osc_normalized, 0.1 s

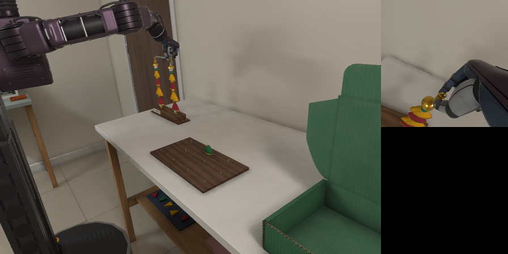R 616 13 298, 1 26 -97, 100 -3 0, 2, tips 13 29 104, 14 49 105, 5 38 52, -8 35 47, -18 35 43. Base. Camera 110 -1112 458, 42 83 -38, 87 -48 -9

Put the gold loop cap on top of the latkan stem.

[-0.001, 0.017, -0.007, -0.001, -0.006, -0.028, 1.00, 0.000, 0.000, 0.000, 0.000, 0.000, 0.000, 0.000, 0.000, 0.000, 0.000, 0.000, 0.000, 0.000, 0.000, 0.000, 0.000, 0.000, 0.000]
